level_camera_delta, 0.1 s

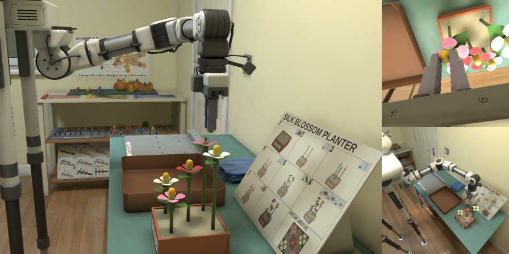R 50 191 838, 0 100 1, 20 0 -98, 13. Base. Camera 466, 1 23 97, 100 -2 0

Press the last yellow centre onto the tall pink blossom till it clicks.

R493504493500500500494 B500500500
